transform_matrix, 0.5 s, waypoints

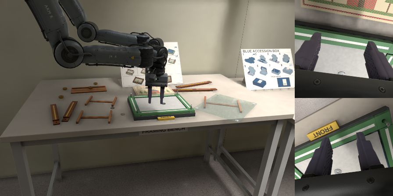R 482 -122 97, 0 0 -100, -97 26 0, 42. L 537 123 97, 0 0 -100, 100 0 0, 73. Base. Camera 236 -1044 485, 20 91 -37, 98 -21 3
right matrix: -0.259 -0.966 0.000 0.482 -0.966 0.259 0.000 -0.122 0.000 0.000 -1.000 0.097; gripper: 0.042
left matrix: 0.005 1.000 0.001 0.537 1.000 -0.005 -0.005 0.123 -0.005 0.001 -1.000 0.097; gripper: 0.073
base: 0.000 0.000 0.000

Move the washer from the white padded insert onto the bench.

right matrix: -0.259 -0.966 0.000 0.483 -0.966 0.259 0.000 -0.122 0.000 0.000 -1.000 0.097
left matrix: 0.005 1.000 0.002 0.538 1.000 -0.005 -0.004 0.124 -0.004 0.002 -1.000 0.097
base: 0.028 0.068 -0.072
